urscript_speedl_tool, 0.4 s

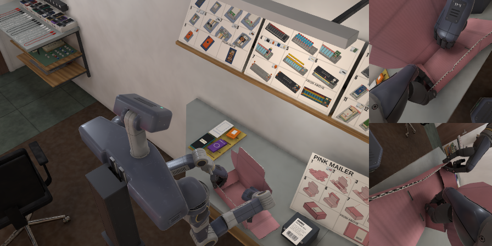R 262 1524 1056, 35 90 27, -72 7 69, 0, tips 27 54 118, 18 59 125, 5 50 121, -12 55 122, -26 56 109. L 97 1490 1142, -12 99 -8, -93 -14 -33, 1, tips 16 -34 124, 16 -57 124, 7 -44 67, -10 -42 61, -22 -40 55. Base. Camera 1545, -3 68 73, 100 5 0

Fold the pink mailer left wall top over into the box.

speedl(in_tool([0.000, -0.001, 0.000, 0.00, 0.00, 0.00]), a=5) # right
rq_move(255) # right
set_thumb([0.000, 0.000, 0.000]) # right
set_index([0.000, 0.000, 0.000]) # right
set_middle([0.000, 0.000, 0.000]) # right
set_ring([0.000, 0.000, 0.000]) # right
set_little([0.000, 0.000, 0.000]) # right
speedl(in_tool([-0.027, 0.003, 0.010, 0.00, 0.00, 0.00]), a=5) # left
rq_move(255) # left
set_thumb([-0.001, -0.003, -0.001]) # left
set_index([0.000, 0.000, 0.000]) # left
set_middle([0.000, 0.000, 0.000]) # left
set_ring([0.000, 0.000, 0.000]) # left
set_little([0.000, 0.000, 0.000]) # left
set_base([0.000, 0.000, 0.000])
